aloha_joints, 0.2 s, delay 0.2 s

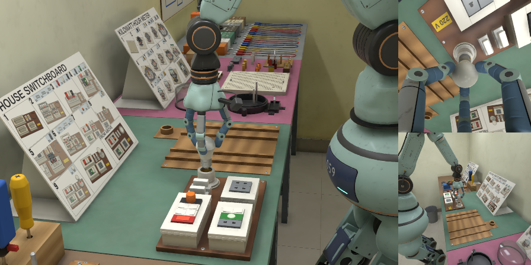R joints 9 18 125 2 29 -16, 371 -60 115, 0 0 -100, 100 9 0, 38, tips 0 -26 147, 23 14 148, -24 14 147. Torso joints 285. Base. Camera 613 1020 611, -19 -90 -39, -98 22 -3
[0.154, 0.321, 2.184, 0.039, 0.509, -0.275, 0.27, 0.000, -0.026, 0.147, 0.023, 0.014, 0.148, -0.024, 0.014, 0.147, 0.285, 0.000, 0.000, 0.000]

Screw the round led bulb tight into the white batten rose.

[0.161, 0.329, 2.186, 0.058, 0.498, -0.299, 0.16, 0.000, -0.012, 0.142, 0.005, 0.003, 0.139, -0.005, 0.003, 0.139, 0.285, 0.000, 0.000, 0.000]
